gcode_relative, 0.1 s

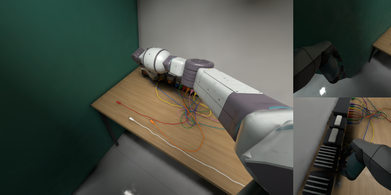R 897 -446 37, 48 -22 -85, -85 -36 -38, 0, tips 22 44 133, 27 72 136, 9 55 79. L 538 419 441, -14 -17 -98, -97 -20 17, 6, tips 24 -40 133, 26 -77 135, 9 -54 93. Base. Head -27 47. Camera 180 -36 655, 61 -31 -73, -45 -89 0

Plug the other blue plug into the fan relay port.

T1 G91 G1 X-2.0 Y1.0 Z3.3
T1 M100 (thumb) -0.1 -1.4 0.4
